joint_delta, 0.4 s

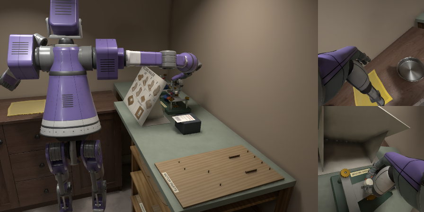R joints 112 94 -119 49 140 -82 -105, 260 -638 140, 0 0 -100, 64 77 0, 14, tips 15 30 124, 24 59 126, 6 59 125, -10 43 56. L joints 59 31 -26 116 34 -108 36, 496 175 246, 0 0 -100, -100 0 0, 96, tips 15 12 123, 21 -106 124, 4 -106 125, -13 -107 122. Torso joints 515. Base. Camera -1297 -148 725, 89 -22 -39, -22 -98 4

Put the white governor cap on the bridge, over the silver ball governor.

R500501500501500500500486t502514496i498491497m500495498r500500500 L501500499500500499500500 B500500499
